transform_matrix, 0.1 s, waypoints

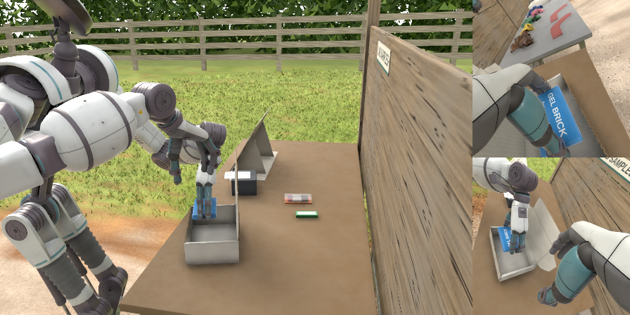R 518 -239 351, 0 -1 -100, 63 77 0, 80, tips 21 8 153, 30 108 154, 6 108 154. L 499 -17 137, -7 -1 -100, -13 99 0, 119, tips 22 18 150, 30 -129 154, 6 -128 155. Base. Camera 745 -1224 758, -10 93 -34, 100 9 -3
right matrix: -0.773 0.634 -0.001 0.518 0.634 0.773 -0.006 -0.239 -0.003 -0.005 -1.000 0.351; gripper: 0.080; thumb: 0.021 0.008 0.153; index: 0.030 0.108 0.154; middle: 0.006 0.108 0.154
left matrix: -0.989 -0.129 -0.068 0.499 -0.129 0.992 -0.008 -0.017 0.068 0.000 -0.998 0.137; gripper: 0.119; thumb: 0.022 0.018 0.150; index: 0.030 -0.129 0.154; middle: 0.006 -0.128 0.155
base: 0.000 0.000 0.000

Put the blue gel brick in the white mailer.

right matrix: -0.773 0.634 0.001 0.518 0.634 0.773 -0.006 -0.238 -0.004 -0.004 -1.000 0.352; gripper: 0.081; middle: 0.006 0.109 0.154
left matrix: -0.990 -0.128 -0.064 0.501 -0.127 0.992 -0.014 -0.020 0.065 -0.005 -0.998 0.122; gripper: 0.111; thumb: 0.020 0.009 0.152; index: 0.030 -0.119 0.157; middle: 0.007 -0.122 0.155
